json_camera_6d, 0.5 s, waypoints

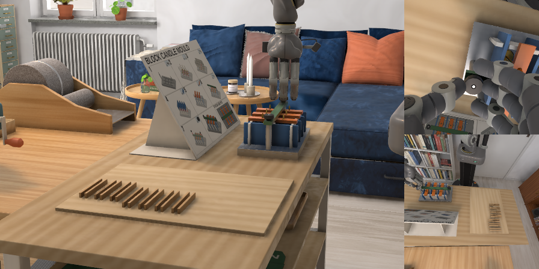R 240 -122 1859, 0 97 26, -13 26 -96, 19, tips 0 -20 174, 30 11 174, 0 23 178, -30 11 174. Camera 1264, -1 -97 -26
{"arm": {"position": [0.240, -0.122, 1.859], "rotation": [0.992, 0.029, -0.124, -0.127, 0.256, -0.958], "gripper": 0.019, "thumb": [0.000, -0.020, 0.174], "index": [0.030, 0.011, 0.174], "middle": [0.000, 0.023, 0.178], "ring": [-0.030, 0.011, 0.174]}}

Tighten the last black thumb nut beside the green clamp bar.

{"arm": {"position": [0.240, -0.122, 1.856], "rotation": [0.343, 0.238, -0.908, -0.939, 0.094, -0.331], "gripper": 0.005, "thumb": [0.000, -0.008, 0.170], "index": [0.030, 0.011, 0.175], "middle": [0.000, 0.009, 0.174], "ring": [-0.030, 0.011, 0.175]}}
